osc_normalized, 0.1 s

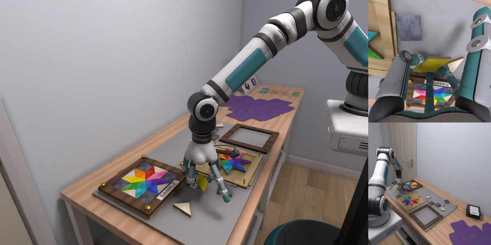R 513 422 73, 0 0 -100, 73 68 0, 35, tips 0 -25 147, 108 -35 134, 16 22 147, -15 20 146, -108 -35 134. Base. Camera 295 937 520, 43 -81 -40, -89 -46 -3

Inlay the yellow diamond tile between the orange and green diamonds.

[0.040, -0.131, 0.009, 0.002, -0.001, 0.249, 0.59, 0.000, 0.000, 0.000, 0.000, 0.000, 0.000, 0.000, 0.000, 0.000, 0.000, 0.000, 0.000, 0.000, 0.000, 0.000, 0.000, 0.000, 0.000]
